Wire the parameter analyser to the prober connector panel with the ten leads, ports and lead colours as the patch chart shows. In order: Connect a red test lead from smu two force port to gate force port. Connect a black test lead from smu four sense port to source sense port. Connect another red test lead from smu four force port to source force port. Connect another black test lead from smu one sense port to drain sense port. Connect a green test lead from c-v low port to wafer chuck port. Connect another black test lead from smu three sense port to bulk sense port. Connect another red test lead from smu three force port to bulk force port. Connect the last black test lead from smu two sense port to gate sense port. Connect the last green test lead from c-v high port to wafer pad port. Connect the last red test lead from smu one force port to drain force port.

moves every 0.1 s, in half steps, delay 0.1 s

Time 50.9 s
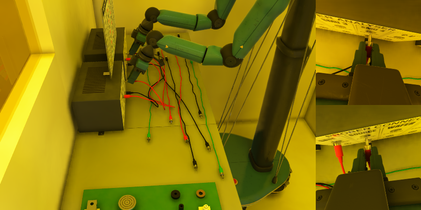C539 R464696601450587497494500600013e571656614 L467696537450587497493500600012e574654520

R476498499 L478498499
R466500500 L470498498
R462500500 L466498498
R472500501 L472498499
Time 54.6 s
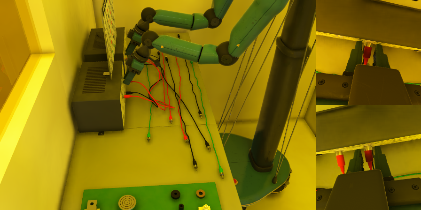C539 R459696601450587497494500600025e567655614 L463696537450587497494500600024e570652520

hold
hold
hold
R510488501 L512486501
R524476501 L526474501500498500500
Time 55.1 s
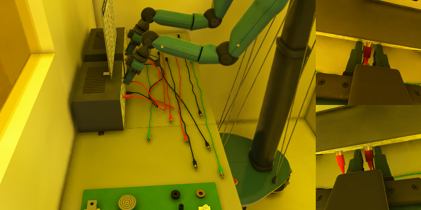C539 R460696601450587497494500600025e567655614 L463696537450587497494500600024e570652520

R546470502500508500500 L550468505500488500500
R562468505500520500500 L570466502500476500500
R564478507502526500500 L577476486498468500500
R558490509502530500500 L570490468498466500500
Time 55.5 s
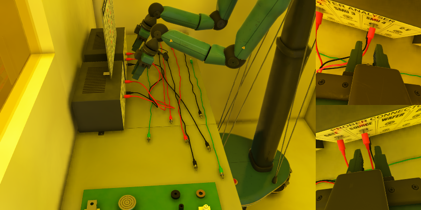C539 R470690602450587502503500600025e575657614 L475689537451587491481500598024e577656520

R547502512500532500500 L559504445500464500500
R539508512500532500500 L552512429500462500500
R535512514500532500500 L550516421500464500500
R535514514500532500500 L550516417500464498500
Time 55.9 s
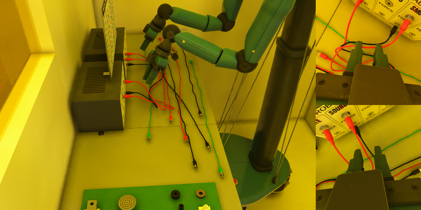C539 R481690605451586514527500596025e584660614 L489690524455586478455500589024e588659517

R535514516500532500500 L550514419500464498500
R533514516500532500500 L552514419498464500500
R533516516500532498500 L552516419498464500500
R533516514500532498500 L550516421500464500500
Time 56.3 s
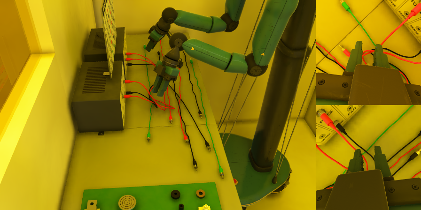C539 R488694608456586525550500586025e588661615 L500694505463587466432500574024e597661513

R531514514500532500500 L550516421500464500500
R533514514500532500500 L550516419498464500500
R533516516500532500500 L552516421498464500500
R535516514500532500500 L552514423500464500500
